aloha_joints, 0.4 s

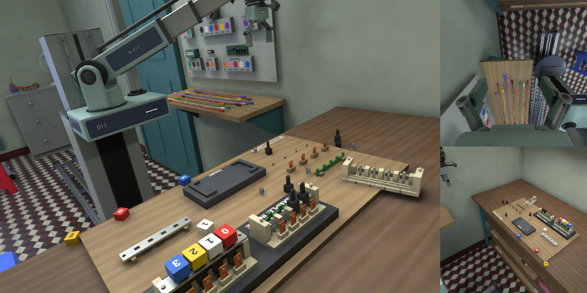R joints -54 111 106 106 0 -111 54, 421 508 267, 0 0 -100, 0 -100 0, 96. Torso joints 569. Base. Camera 1232 -319 352, -76 53 -38, 62 77 -15
[-0.941, 1.930, 0.106, 0.106, -0.001, -1.929, 0.941, 1.00, 0.569, 0.000, 0.000, 0.000]

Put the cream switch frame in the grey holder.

[-0.941, 1.930, 0.106, 0.106, 0.000, -1.930, 0.941, 1.00, 0.569, 0.037, 0.000, 0.000]
